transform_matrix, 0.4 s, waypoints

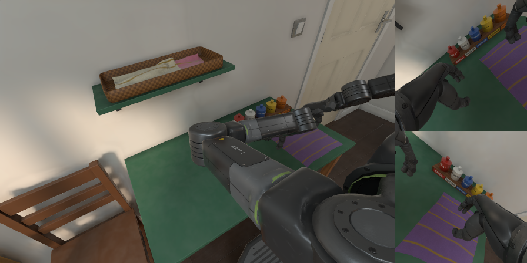R 380 -322 863, -1 8 -100, 100 5 0, 49, tips 15 15 124, 24 79 125, 6 79 126, -10 40 66, -21 39 59. L 384 -127 862, -1 -7 -100, -100 9 0, 49, tips 15 -15 124, 24 -79 126, 7 -79 126, -10 -40 66, -21 -39 60. Base. Camera 46 358 1416, 69 -30 -66, -48 -87 -10
right matrix: -0.052 0.999 -0.009 0.380 0.996 0.052 0.077 -0.322 0.077 -0.005 -0.997 0.863; gripper: 0.049; thumb: 0.015 0.015 0.124; index: 0.024 0.079 0.125; middle: 0.006 0.079 0.126; ring: -0.010 0.040 0.066; little: -0.021 0.039 0.059
left matrix: -0.094 -0.996 -0.007 0.384 -0.993 0.095 -0.071 -0.127 0.071 0.001 -0.997 0.862; gripper: 0.049; thumb: 0.015 -0.015 0.124; index: 0.024 -0.079 0.126; middle: 0.007 -0.079 0.126; ring: -0.010 -0.040 0.066; little: -0.021 -0.039 0.060
base: 0.000 0.000 0.000

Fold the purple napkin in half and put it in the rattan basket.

right matrix: -0.052 0.999 -0.009 0.380 0.996 0.053 0.076 -0.322 0.076 -0.005 -0.997 0.863; middle: 0.006 0.078 0.126
left matrix: -0.094 -0.996 -0.007 0.384 -0.993 0.094 -0.072 -0.127 0.072 0.001 -0.997 0.862; thumb: 0.015 -0.014 0.124; index: 0.024 -0.078 0.126
base: 0.000 -0.088 0.002
